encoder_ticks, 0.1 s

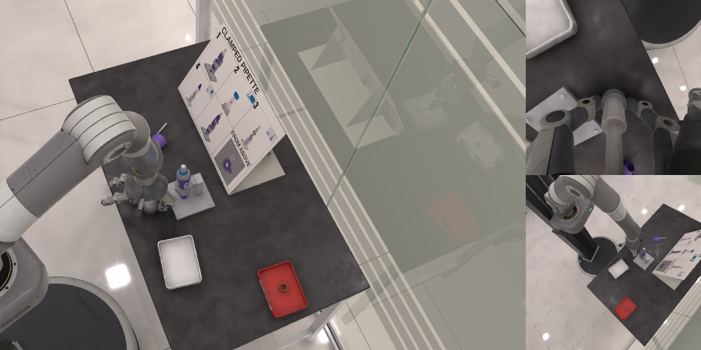R joints 15 49 19 120 -56 22 -84, 500 18 23, 1 0 -100, -57 82 -1, 37, tips 0 -31 176, 30 122 159, 0 30 178, -30 122 159. Torso joints 811. Camera 128 -599 1555, 39 27 -88, 72 -69 11
2220,2605,2267,3412,1412,2295,1093,37,0,-31,176,30,122,159,0,30,178,-30,122,159,811

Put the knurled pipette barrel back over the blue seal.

2224,2600,2271,3416,1414,2299,1089,21,0,-5,166,30,115,165,0,-8,161,-30,115,165,811
